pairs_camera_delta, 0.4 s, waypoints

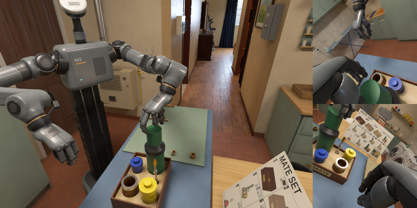R -297 185 579, 4 89 46, 89 18 -42, 5, tips 16 36 124, 24 58 125, 6 58 125, -13 40 66. L -11 84 665, 3 90 43, 74 -30 60, 69, tips 17 -4 124, 27 -89 125, 6 -90 125, -13 -42 58. Base. Camera 663, -4 -89 -46

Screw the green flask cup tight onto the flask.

R: position x=+9 y=-17 z=-4 rotation rx=+0.1 ry=-0.6 rz=+0.2 grip=+3 thumb thumb_x=+0 thumb_y=-2 thumb_z=+0 index index_x=+0 index_y=+2 index_z=+0 middle middle_x=+0 middle_y=+2 middle_z=+0 ring ring_x=+0 ring_y=+0 ring_z=+0 | L: position x=+8 y=-38 z=-13 rotation rx=+4.4 ry=-12.5 rz=+2.6 grip=+21 thumb thumb_x=+0 thumb_y=+12 thumb_z=+0 index index_x=+1 index_y=-13 index_z=+0 middle middle_x=+0 middle_y=-12 middle_z=+0 ring ring_x=+0 ring_y=+1 ring_z=+7 | base forward=+0 left=+0 turn_left=+0.0
